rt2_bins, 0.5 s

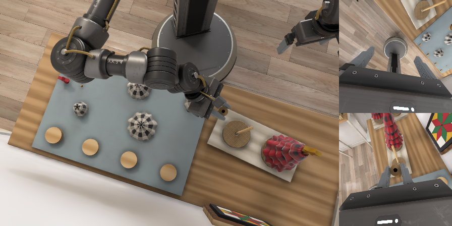R 564 -132 295, 44 55 -71, 78 -62 0, 28. L 447 100 409, 0 0 -100, 0 -100 0, 110. Base. Camera 667 -325 1182, -15 4 -99, 23 97 0

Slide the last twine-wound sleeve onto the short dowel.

0 146 153 138 128 128 128 203 128 128 128 128 128 128 0 128 128 128
